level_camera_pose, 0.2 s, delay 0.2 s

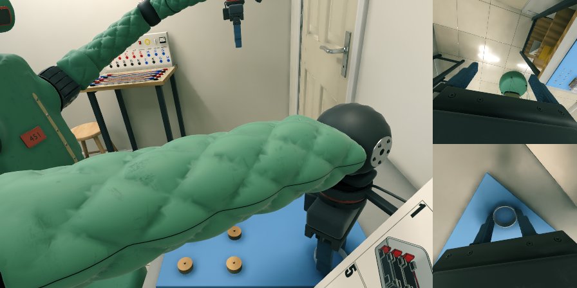R 144 376 288, 0 100 0, -68 0 -74, 49. L 63 143 1029, 0 100 0, -4 0 -100, 110. Base. Camera 402, -5 48 88, 99 11 0
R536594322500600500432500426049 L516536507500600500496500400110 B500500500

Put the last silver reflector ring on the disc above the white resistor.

R530586327500600500432500426039
